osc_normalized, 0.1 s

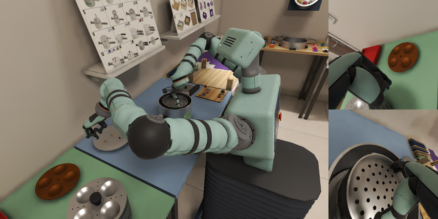R 456 -82 116, -7 7 -100, 63 -77 -10, 81, tips 1 -11 99, 18 110 89, 3 110 91. L 534 391 216, 0 0 -100, -64 -77 0, 0, tips 18 -37 68, 15 -40 104, 5 -37 63. Base. Camera 29 708 685, 44 -70 -56, -86 -50 -5

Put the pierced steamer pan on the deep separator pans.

[0.003, -0.016, -0.039, 0.000, 0.000, 0.000, -1.00, 0.000, 0.000, 0.000, 0.000, 0.000, 0.000, 0.000, 0.000, 0.000, 0.000, 0.000, 0.000, 0.000, 0.000, 0.000, 1.00, 0.000, 0.000, 0.000, 0.000, 0.000, 0.000, 0.000, 0.000, 0.000, 0.000, 0.000, 0.000]
